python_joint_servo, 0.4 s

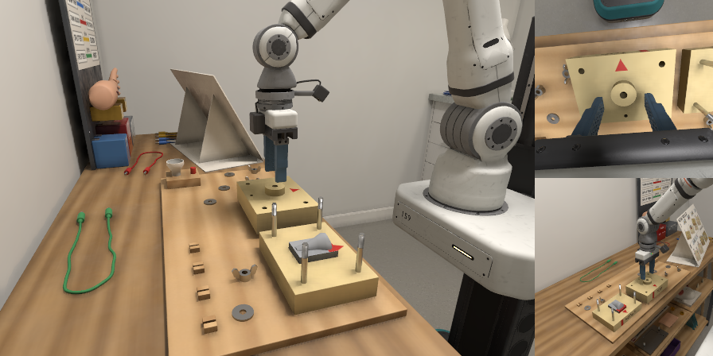R joints 10 14 120 0 47 -9, 478 -71 108, -1 0 -100, 2 100 0, 55. Torso joints 467. Camera 692 520 328, -30 -89 -35, -95 32 0
arm.servo_j([0.170, 0.236, 2.089, 0.003, 0.824, -0.149])
arm.gripper.move(0.055)
torso.move(0.467)

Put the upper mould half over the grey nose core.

arm.servo_j([0.171, 0.289, 2.121, 0.003, 0.738, -0.150])
